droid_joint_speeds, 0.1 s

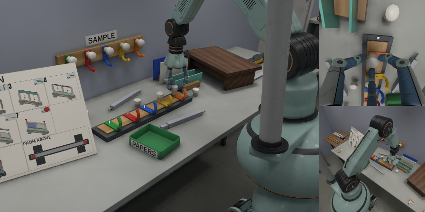R joints 10 39 101 2 34 -167, 480 -94 75, -1 0 -100, -91 41 1, 37, tips 0 -27 147, 22 13 147, -23 13 147. Torso joints 279. Base. Camera -363 905 662, 60 -65 -47, -72 -69 4

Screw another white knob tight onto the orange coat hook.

[0.00, 0.00, 0.00, 0.00, 0.00, 0.00, 0.74, 0.000, 0.000, 0.000, 0.000, 0.000, 0.000, 0.000, 0.000, 0.000, 0.000, 0.000, 0.000, 0.00]
